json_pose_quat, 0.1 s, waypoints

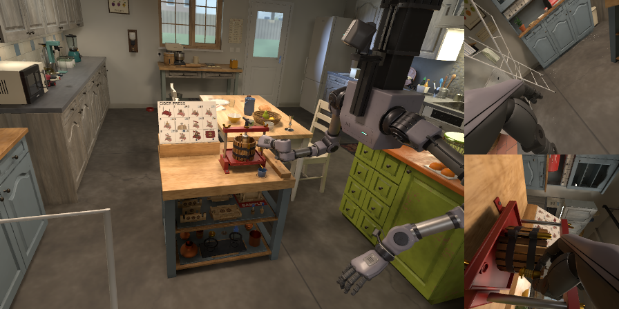R 329 -521 930, -20 -85 -49, 92 -33 21, 5, tips 15 31 124, 21 57 125, 5 46 62, -12 43 56, -28 40 51. L 331 482 852, 0 0 -100, -100 0 0, 96, tips 15 12 123, 26 -105 124, 5 -106 125, -16 -106 122, -40 -102 103. Base. Camera 991 1026 1653, -26 -86 -43, -96 25 7
{"right": {"position": [0.329, -0.521, 0.930], "rotation": [0.361, 0.736, 0.450, -0.353], "gripper": 0.005, "thumb": [0.015, 0.031, 0.124], "index": [0.021, 0.057, 0.125], "middle": [0.005, 0.046, 0.062], "ring": [-0.012, 0.043, 0.056], "little": [-0.028, 0.040, 0.051]}, "left": {"position": [0.331, 0.482, 0.852], "rotation": [0.000, 0.707, -0.707, 0.000], "gripper": 0.096, "thumb": [0.015, 0.012, 0.123], "index": [0.026, -0.105, 0.124], "middle": [0.005, -0.106, 0.125], "ring": [-0.016, -0.106, 0.122], "little": [-0.040, -0.102, 0.103]}, "base": [0.000, 0.000, 0.000]}

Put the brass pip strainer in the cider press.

{"right": {"position": [0.332, -0.523, 0.874], "rotation": [0.374, 0.690, 0.487, -0.384], "gripper": 0.000, "thumb": [0.019, 0.049, 0.119], "index": [0.020, 0.041, 0.118], "middle": [0.005, 0.045, 0.063], "little": [-0.027, 0.040, 0.051]}, "base": [0.000, 0.001, 0.000]}
